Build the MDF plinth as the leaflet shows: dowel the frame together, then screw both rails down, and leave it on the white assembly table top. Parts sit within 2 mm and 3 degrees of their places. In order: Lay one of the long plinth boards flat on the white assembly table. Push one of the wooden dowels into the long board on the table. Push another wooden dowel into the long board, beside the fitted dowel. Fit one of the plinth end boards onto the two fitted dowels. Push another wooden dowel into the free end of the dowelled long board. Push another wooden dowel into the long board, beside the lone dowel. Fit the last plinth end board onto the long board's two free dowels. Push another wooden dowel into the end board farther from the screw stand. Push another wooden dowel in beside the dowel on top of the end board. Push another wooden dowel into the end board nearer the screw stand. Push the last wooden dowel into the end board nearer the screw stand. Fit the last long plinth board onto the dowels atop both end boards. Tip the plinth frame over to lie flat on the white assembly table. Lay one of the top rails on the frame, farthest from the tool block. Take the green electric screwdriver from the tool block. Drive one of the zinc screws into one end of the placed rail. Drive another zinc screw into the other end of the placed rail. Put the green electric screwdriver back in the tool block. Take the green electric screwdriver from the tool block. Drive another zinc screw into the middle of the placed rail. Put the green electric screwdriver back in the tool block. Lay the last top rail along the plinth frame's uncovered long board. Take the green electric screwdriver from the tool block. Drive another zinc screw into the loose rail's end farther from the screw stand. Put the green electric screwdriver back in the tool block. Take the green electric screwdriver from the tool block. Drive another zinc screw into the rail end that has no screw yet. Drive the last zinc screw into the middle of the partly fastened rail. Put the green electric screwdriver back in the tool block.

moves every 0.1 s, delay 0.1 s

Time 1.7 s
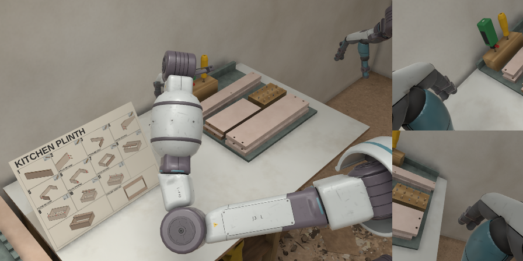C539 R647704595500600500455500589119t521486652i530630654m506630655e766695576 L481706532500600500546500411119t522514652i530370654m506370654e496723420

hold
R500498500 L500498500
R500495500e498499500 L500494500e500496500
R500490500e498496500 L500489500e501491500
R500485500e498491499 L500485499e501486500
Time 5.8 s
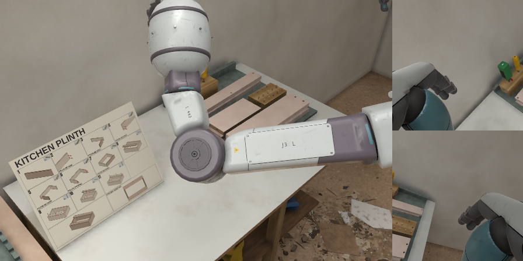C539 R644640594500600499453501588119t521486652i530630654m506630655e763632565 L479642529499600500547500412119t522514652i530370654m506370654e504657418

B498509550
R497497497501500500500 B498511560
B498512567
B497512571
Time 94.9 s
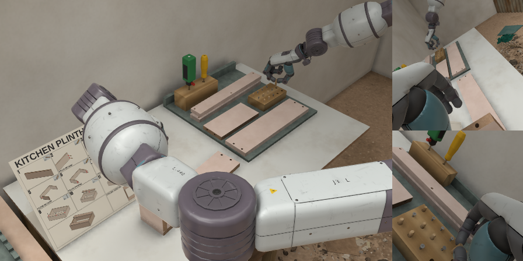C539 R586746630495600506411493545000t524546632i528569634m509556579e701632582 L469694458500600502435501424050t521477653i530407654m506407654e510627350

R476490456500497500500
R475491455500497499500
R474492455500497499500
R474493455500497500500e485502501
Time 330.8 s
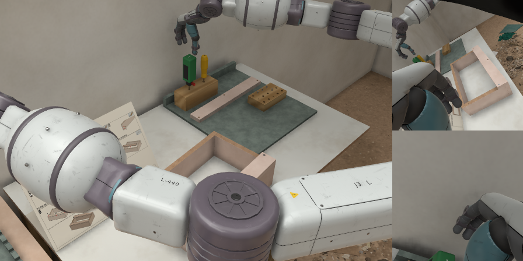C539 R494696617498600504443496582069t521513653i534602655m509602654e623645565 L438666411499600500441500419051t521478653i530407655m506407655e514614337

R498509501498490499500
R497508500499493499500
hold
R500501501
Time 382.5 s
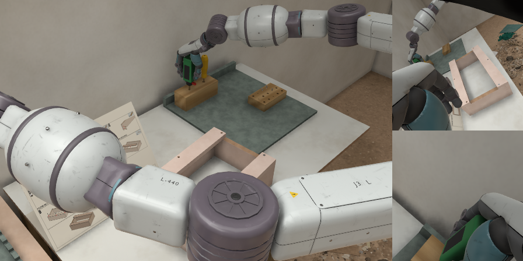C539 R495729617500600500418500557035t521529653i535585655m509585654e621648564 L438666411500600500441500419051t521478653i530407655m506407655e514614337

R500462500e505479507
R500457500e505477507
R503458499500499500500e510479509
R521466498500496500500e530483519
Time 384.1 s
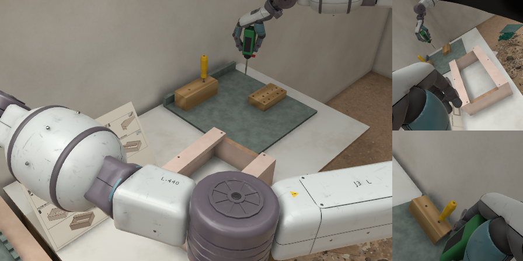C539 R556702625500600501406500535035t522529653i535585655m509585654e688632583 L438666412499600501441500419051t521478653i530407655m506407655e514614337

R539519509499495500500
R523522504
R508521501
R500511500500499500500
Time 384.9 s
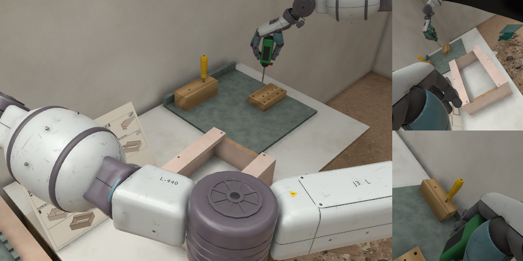C539 R572713629500600500404500527035t522529653i534585655m509585654e701635582 L438666411499600500441500419051t521478653i530407655m506407655e514614337

hold
R501507500
R502513499
R503513499
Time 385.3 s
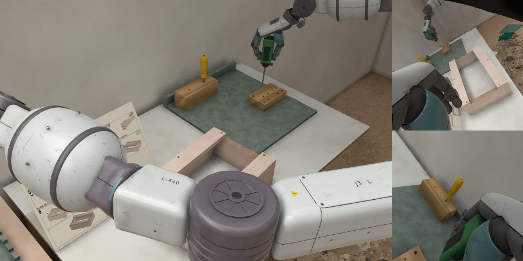C539 R573714629500600500404500527035t522529653i534585655m509585655e701635582 L438666411499600500441500419051t521478653i530407655m506407655e514614337

R501507500
R500504500
R500505499
R500505499
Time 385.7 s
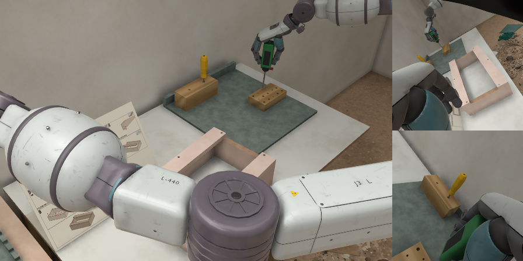C539 R573719629500600500404500527035t522529653i534585655m509585655e700637581 L438666412499600500441500419051t521478653i530407655m506407655e514614337

R500505500
R501505500
hold
hold
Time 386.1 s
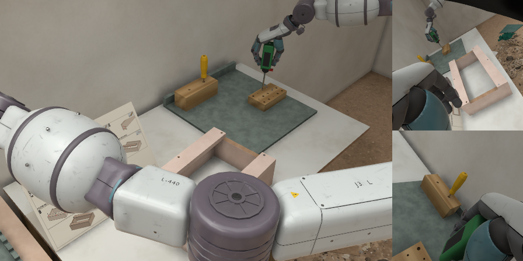C539 R573720629499600500404499527035t522529653i534585655m509585654e700637581 L438666411500600500441500419051t521478653i530407655m506407655e514614337

R500503500
hold
R500499500
R500493500
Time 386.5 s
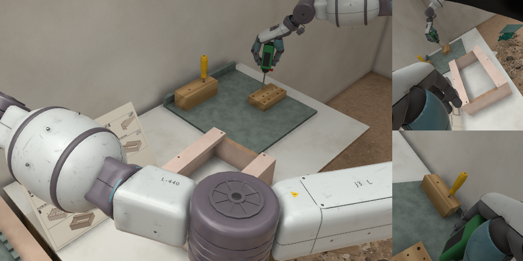C539 R573720629499600500404499527035t522529653i534585655m509585654e700637581 L438666411499600500441500419051t521478653i530407655m506407655e514614337

R500484500
R500476500500501500500
R500472499e503489501
R499470498e502489501
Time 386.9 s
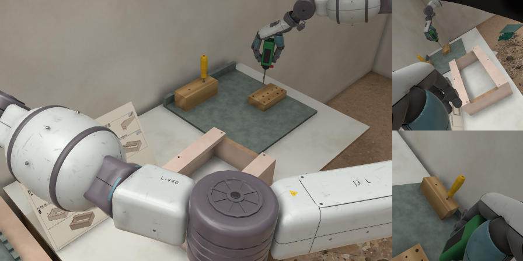C539 R573715629500600500404500528035t522529653i534585655m509585655e702636581 L438666412499600500441500419051t521478653i530407655m506407655e514614337

R490472487e498492501
R478476474e490494502
R469483463500499499500e483496502
R466486459e480498502
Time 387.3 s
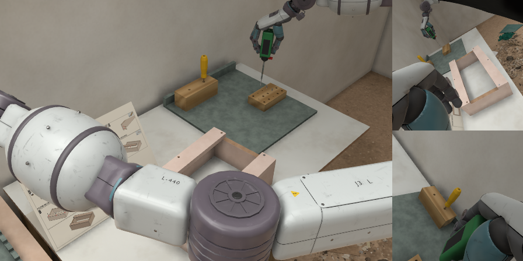C539 R569703623500600500404500528035t522529653i534585655m509585655e701632582 L439666412499600500441500419051t521478653i530407655m506407655e514614337

R465486458e478498502
R467490458e476499502
R467491458e474499501
R466490458e472499500
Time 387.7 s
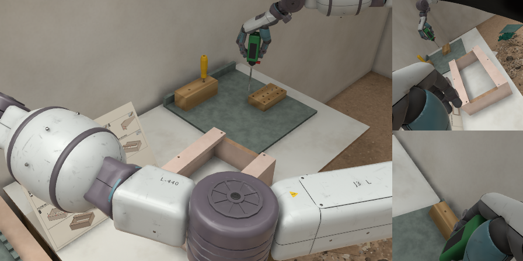C539 R554698606501600500404501527035t522529653i534585655m509585655e691631583 L438666411500600500441500419051t521478653i530407655m506407655e514614337

R466491457500500499500e469499500
R467492457e465499499
R466491457500500499500e465499498
R466489457e464497496
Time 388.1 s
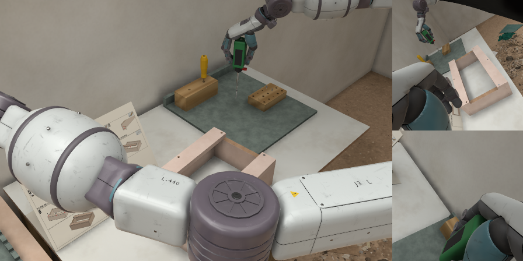C539 R539695587502600500404502528035t522529653i534585655m509585655e677631583 L439667411500600500441500419051t521478653i530407655m506407655e514614337

R468493456e463499495
R468492457e463499494
R468491457e462498492
R469491456e462498490
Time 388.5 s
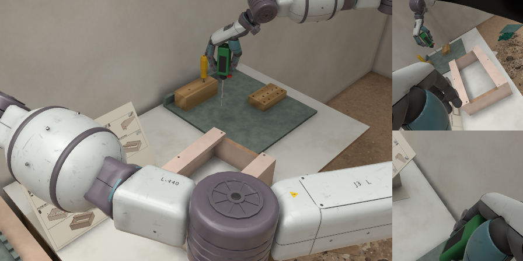C539 R524691569502600500404502528035t522529653i534585655m509585655e661630582 L438666411499600500441500419051t521478653i530407655m506407655e514614337

R470491454e462498489
R473493453e463498488
R475494452e463498487
R475493452e464497485
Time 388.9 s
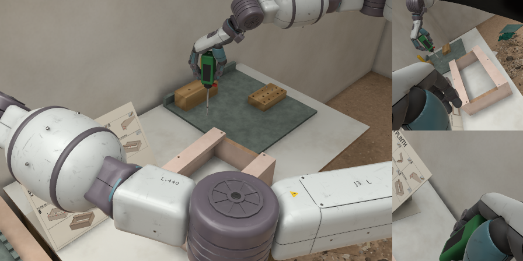C539 R510688549502600500404502528035t522529653i534585655m509585655e645630577 L438666411500600500441500419051t521478653i530407655m506407655e514614337

R476496451e463499483
R476496451e462499482
R475497451e462499480
R474497452e462499477
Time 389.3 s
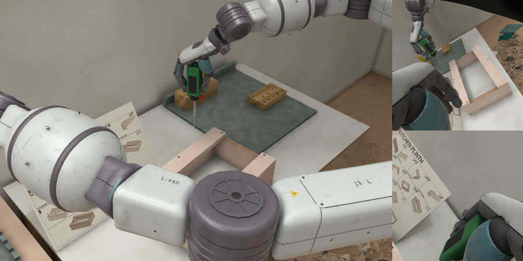C539 R499686529502600500404502528035t522529653i534585655m509585655e628629570 L438666411499600500441500419051t521478653i530407655m506407655e514614337

R474495452e462498475
R475497452e462499473
R475500452e463501471
R474497452e464499469
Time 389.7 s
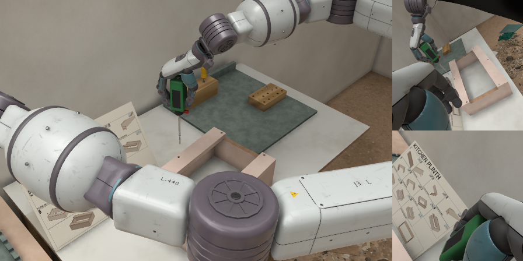C539 R487686508503600500404503528035t522529653i534585655m509585655e611629560 L438666411500600500441500419051t521478653i530407655m506407655e514614337

R474497452e465499466
R474500452e466500464
R474499452e467500463
R474500453e468500461
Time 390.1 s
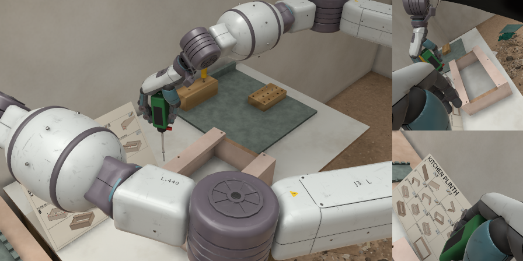C539 R475685487503600500404503528035t522529653i534585655m509585655e595628545 L438666411499600500441500419051t521478653i530407655m506407655e514614337

R475503455e471502461
R476503457e474502461
R484509470e482505472
R493514486
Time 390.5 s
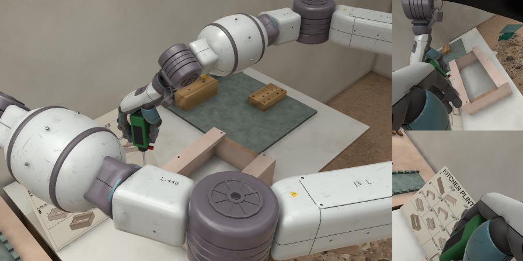C539 R463687467503600500404503528035t522529653i534585655m509585655e582629528 L438666411499600500441500419051t521478653i530407655m506407655e514614337

R499512499
R501504502500500501500t504542484
hold
hold
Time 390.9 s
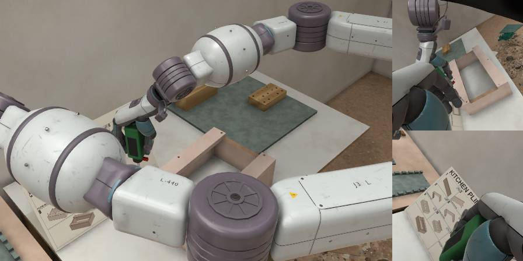C539 R461691464502600500404502528035t522529653i534585655m509585655e580632525 L438666412499600500441500419051t521478653i530407655m506407655e514614337

hold
hold
R502504499
R504508498
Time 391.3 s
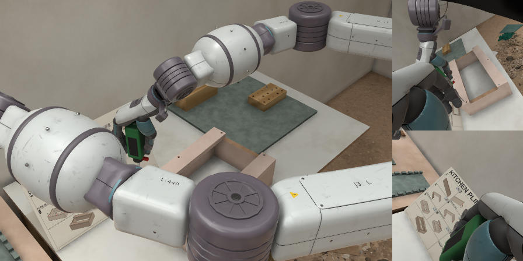C539 R461691464502600500404502528035t522529653i534585655m509585655e580632525 L438666411499600500441500419051t521478653i530407655m506407655e514614337

R504509498
R502507499
R501507499
R501508499
